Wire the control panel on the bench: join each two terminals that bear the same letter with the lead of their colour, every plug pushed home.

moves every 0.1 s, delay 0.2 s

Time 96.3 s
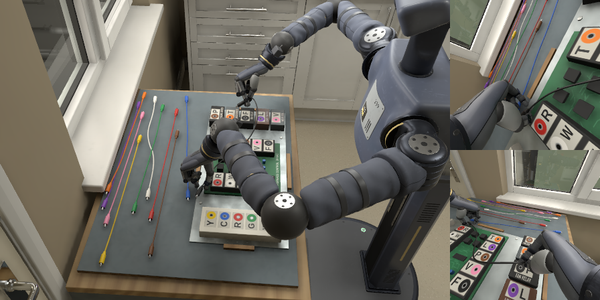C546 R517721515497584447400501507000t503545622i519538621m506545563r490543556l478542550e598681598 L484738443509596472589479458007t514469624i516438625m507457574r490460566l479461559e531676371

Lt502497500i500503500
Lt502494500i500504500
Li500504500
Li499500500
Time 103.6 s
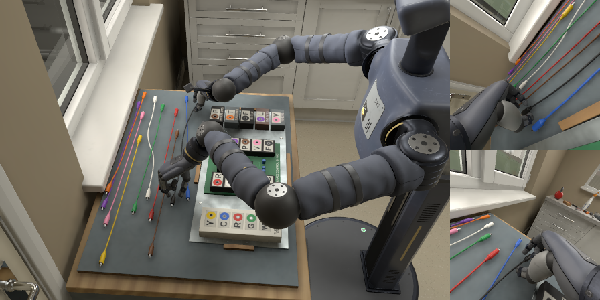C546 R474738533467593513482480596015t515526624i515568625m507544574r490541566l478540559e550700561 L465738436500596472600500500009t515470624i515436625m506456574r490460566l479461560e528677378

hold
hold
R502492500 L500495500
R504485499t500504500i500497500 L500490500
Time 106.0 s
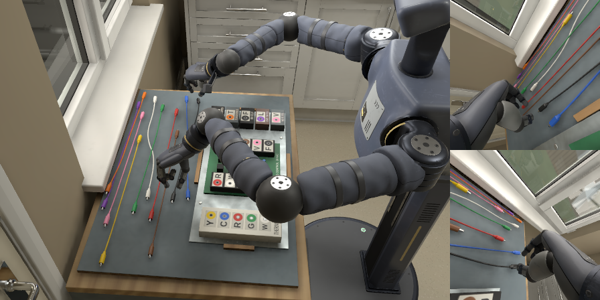C546 R475725535497596528408487537009t515530624i515563626m506543574r490540566l479539559e554685573 L465727434498594465600500492009t515470624i515436625m506456574r490460566l479461560e528670377

R499498501504486493500 L500497499499501500500
R499498501504487494500 L500497499499501500500
R499498500503490495500 L500497499
R500498500502494496500 L500498500
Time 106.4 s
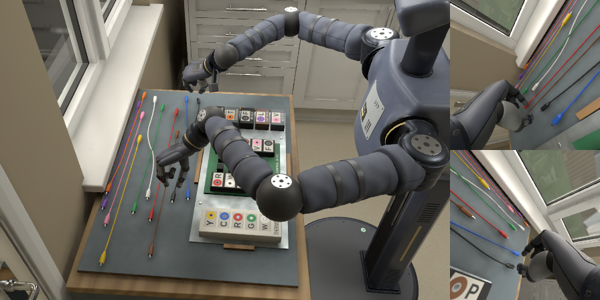C546 R475725536501594535401496515009t515530624i515563626m506543574r490540566l479539559e554681575 L465725433497593463600500491009t515470624i515436625m506456574r490460566l479461560e528669377

R500499500501497498500
R500500500
hold
hold
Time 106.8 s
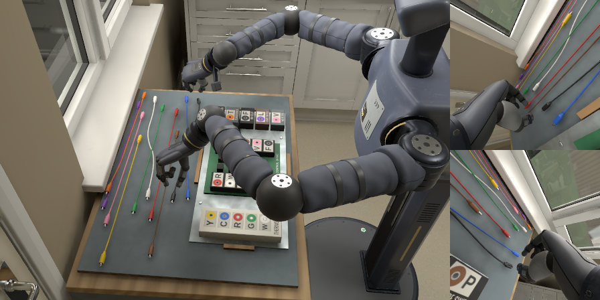C546 R474724536503593538400500506009t515530624i515563626m506543574r490540566l479539559e554680575 L465724433497593463600500490009t515470624i515436625m506456574r490460566l479461560e528668377

hold
hold
hold
hold
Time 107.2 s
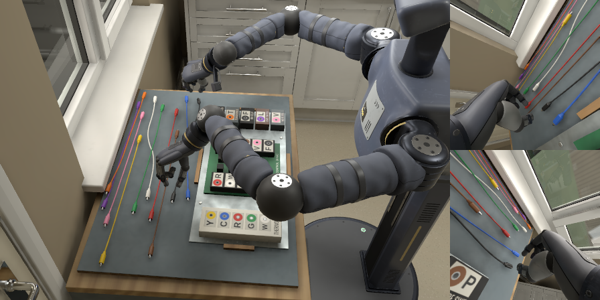C546 R474724536502593537400500506009t515530624i515563626m506543574r490540566l479539559e554680575 L465724433497593463600500490009t515470624i515436625m506456574r490460566l479461560e528668377

hold
hold
hold
hold
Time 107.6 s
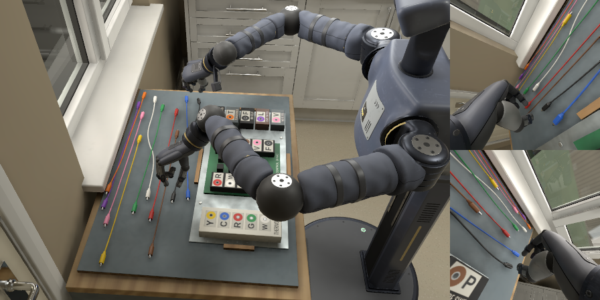C546 R474724536502593537400500506009t515530624i515563626m506543574r490540566l479539559e554680575 L465724433497593463600500490009t515470624i515436625m506456574r490460566l479461560e528668377

hold
hold
hold
hold
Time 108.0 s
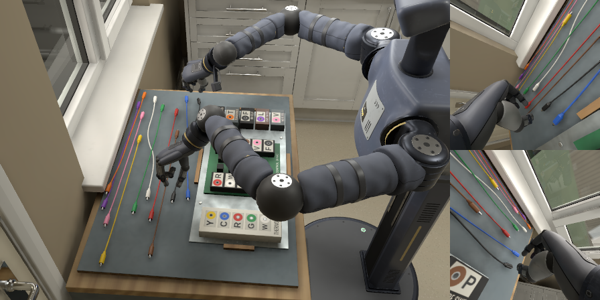C546 R474724536502593537400500506009t515530624i515563626m506543574r490540566l479539559e554680575 L465724433497593463600500490009t515470624i515436625m506456574r490460566l479461560e528668377

hold
hold
hold
hold
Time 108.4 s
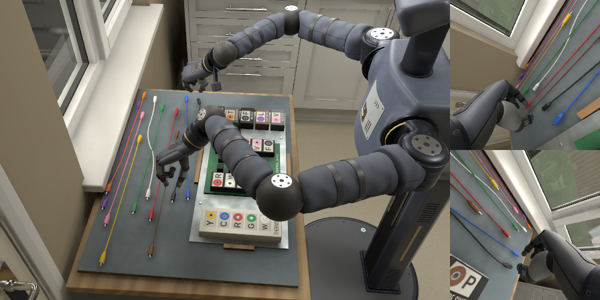C546 R474724536502593537400500506009t515530624i515563626m506543574r490540566l479539559e554680575 L465724433497593463600500490009t515470624i515436625m506456574r490460566l479461560e528668377

R501502500503500500500t500498500i499502500 L500502501496501501500t500502500i500498500
R501505501507499500500 L500506503491501501500
R502509501510498500500 L500510505486500502500i500499500
R503512502513497500500i500501500 L500513505483500502500
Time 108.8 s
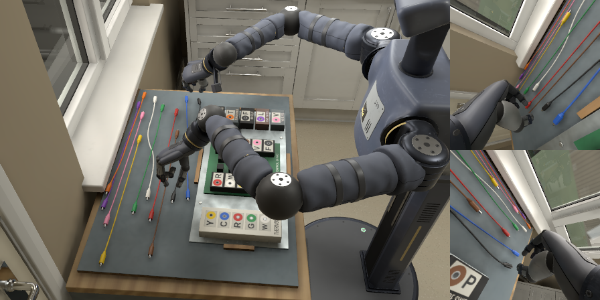C546 R475725537502591540400500506010t515529624i515564626m506543574r490540566l479539559e554680575 L465725433496591459599500490010t515471624i515435625m506456574r490460566l479461560e528668378

R503513503515497500500 L499514506482500502500
R503512502515497499500 L499514506481500502500
R503512501515497499500 L500514505481500502500
R503513503515498500500 L500514505482500502500
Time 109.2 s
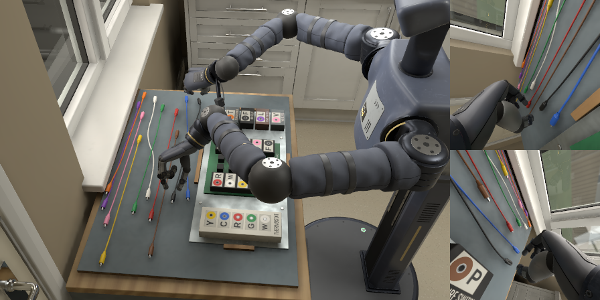C546 R476729538501582558400499502011t514528624i515565626m506544574r490540566l479539559e552682572 L464730435494578438599500490011t515472624i516435625m506456574r490460566l479461560e525670389

R502514502513498500500 L500515505484500502500e499508529
R502514502510498500500 L500515503487501502500
R501514501506498500500 L500515502493501501500
R501512500 L500516500497500500500
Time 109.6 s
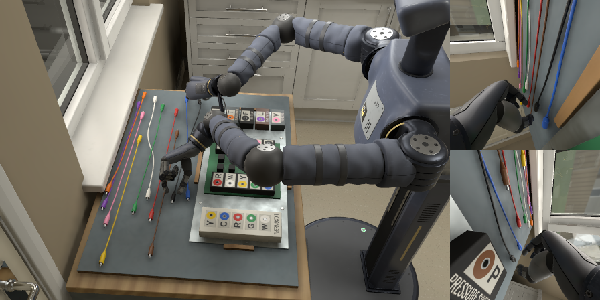C546 R476735540499568573400500499011t514528624i515565626m506544574r490540566l479539559e549684569 L464736436492559420599500490011t515472624i516435625m506456574r490460566l479461560e523674403

R500508500 L500514499
R500505500 L500511500
R500503500 L501510500
R500503499 L501512500
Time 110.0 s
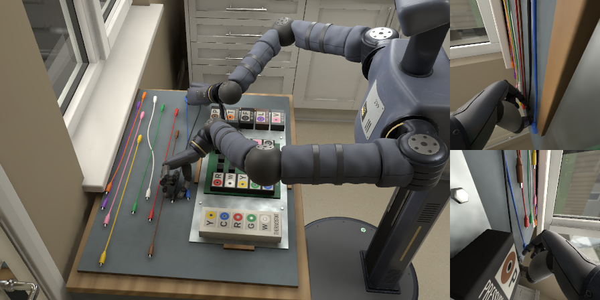C546 R477739540498566576400500497011t514528624i515565626m506544574r490540566l479539559e549687567 L464741436491555417599501490011t514472624i515435625m506456574r490460566l479461560e524678408

hold
Lt502500501
Rt500504500i500495500 Lt502497501i500504500
R497501500 Lt502496500
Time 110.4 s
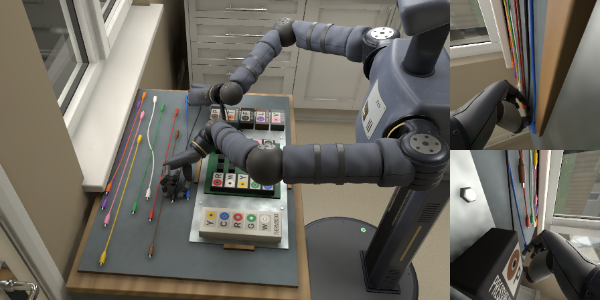C546 R477740540497566575400499497011t514528624i515565626m506544574r490540566l479539559e549687567 L464741436490554417599502490011t513471624i515435625m506456574r490460566l479461560e524679409

Rt501504500i501494500 Lt502494500i501505500
Rt501504500i501494500 Lt502493500i501507500
Rt500503500i501494500 L500512499
Rt500503500i501494500 Lt502493499i501508499
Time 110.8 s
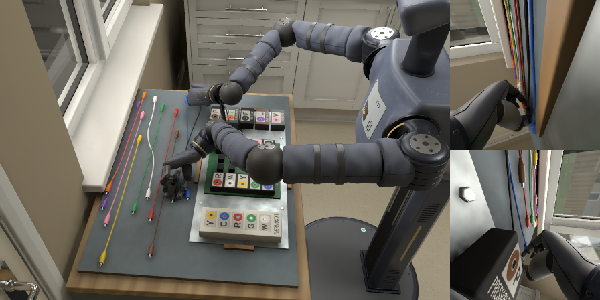C546 R477740540497566575400499497004t515532624i516559626m506543574r490540566l479539559e549687567 L464741437490554417599503490008t513469625i515436626m506456574r490460566l479461560e524679409

Rt500501500i500497499 Lt502493499i502510499
Rt501505498i501493497m500500498r500500499l500500499
Rt501508497i501492496m500500497r500500497l501500497 Lt501497500i501510499
Rm500500497 Lt502495498i502511496l500500499
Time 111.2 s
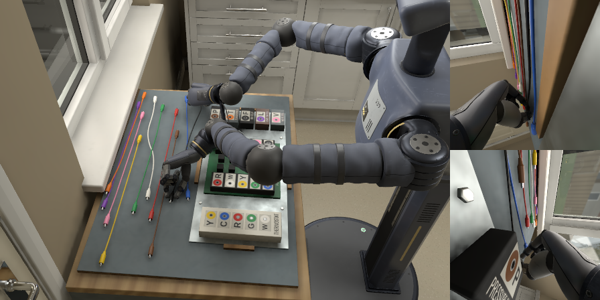C546 R477739540497566575400499497001t515534624i516556626m506543574r490540566l479539559e549687567 L464741437490554417599503490001t514463625i515438627m506456574r490460566l479461560e524679409

Rt501509498i502492498m500500497r500500497l501500497 Lt502490496i503516494m500500497r500500497l500500498
Rm500500497r500500497 Lt503486495i504520492l501500497
Ri501491497m500500497l500500498 L502511498m500500497r500500497
R498499500t501509497i501489495m500500497r500500497l500500498e499496500 L502507499m500500497r500500497l501499497
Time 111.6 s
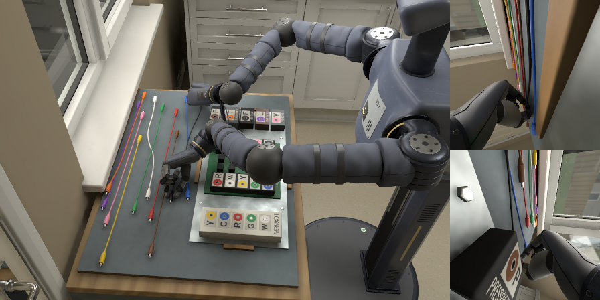C546 R477739540497566575400499497000t515535624i517555626m506544570r490540562l479539556e549687567 L464741437489554417599503490000t514461624i515439627m506456572r490460564l479461558e524679409

R498497500t502510497i502488496m500500497l500501498e499493501 L502501499m500500497r500500497
R499495500t502511496m500500497r500501497l500501498e499496500 L502495499m500500497r500500497l500500498
R501495500t501503499i500497499 L502491499m500500497r500500497l500500498
R501496500i500497499r500502499 L501492500t501489496i502516495m500500497l500500498
